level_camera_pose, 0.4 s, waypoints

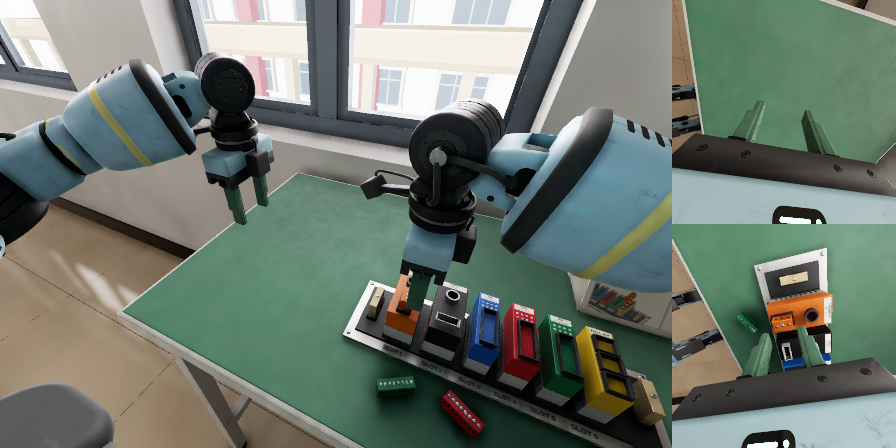R 114 311 264, 0 100 -1, 40 1 91, 37. L -153 291 436, 0 100 1, 43 -1 90, 53. Base. Camera 438, 0 60 80, 100 0 0
R529578316500600499540501591037 L462573359500600501543499590053 B500500500

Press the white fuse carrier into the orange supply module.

R549578307500600500519500598037
